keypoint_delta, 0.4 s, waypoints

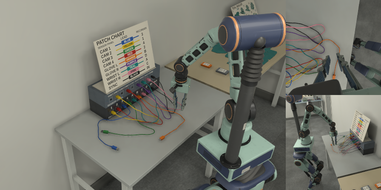R 208 1023 1384, 3 99 10, 93 1 -36, 28. Base. Camera 1149, 0 57 82, 100 0 0

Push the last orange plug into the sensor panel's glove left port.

R491479482492499496498498523 B500500500
